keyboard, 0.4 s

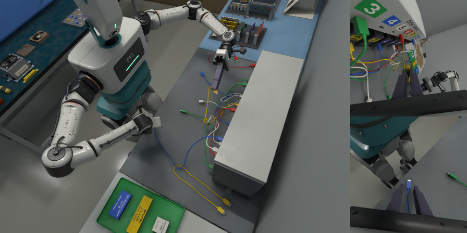R -234 909 510, -5 89 46, 99 0 11, 30. L 90 773 613, -35 33 -88, -26 -93 -24, 9. Base. Camera 968, -11 85 52, 99 13 0

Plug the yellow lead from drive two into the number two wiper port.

L> d34 r3 w33 k6 q14 j5 x9
